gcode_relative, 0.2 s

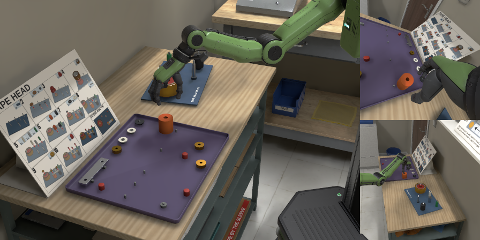R 723 -54 112, -1 -1 -100, 97 25 -1, 59, tips 15 10 125, 24 83 125, 7 84 125, -10 40 66. Base. Camera 920 1337 918, -14 -83 -54, -98 18 -2

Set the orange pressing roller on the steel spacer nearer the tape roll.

G91 G1 X9.7 Y20.9 Z-7.3 A0.0 B-0.2 C2.1 S58.3
